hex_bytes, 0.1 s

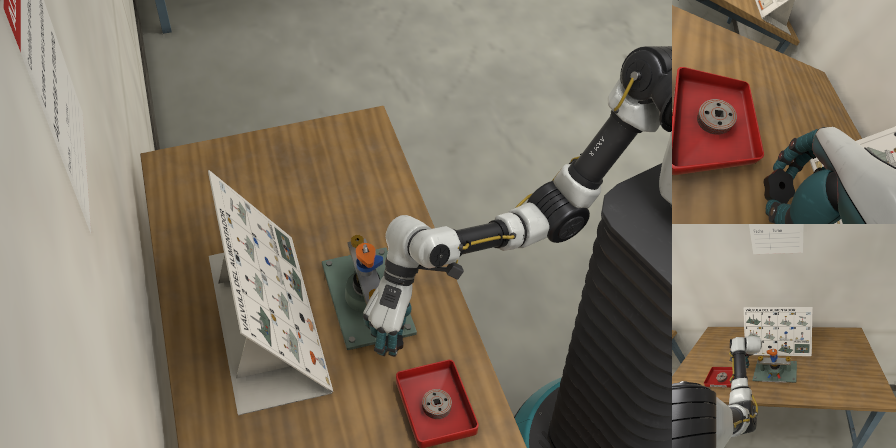R 35 1492 1021, -1 100 0, -44 0 -90, 29, tips 15 24 124, 25 68 125, 5 68 125, -10 40 60, -21 40 55. Base. Camera 1562, -4 74 67, 100 5 0

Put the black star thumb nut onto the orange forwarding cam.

7BC7AC7137FB7FE730DBA8007E680D8008008007F980E80D80180B7EF7FD80A7F3800800800
